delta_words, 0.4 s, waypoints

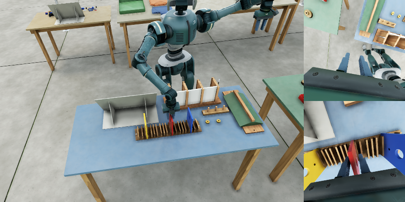R 70 1079 948, 0 100 0, 99 0 13, 26. L 698 674 1369, 1 100 0, -99 1 -17, 30. Base. Camera 1203, -4 69 72, 100 5 0

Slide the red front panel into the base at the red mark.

R up 1 close 26 L right 0 B500500500
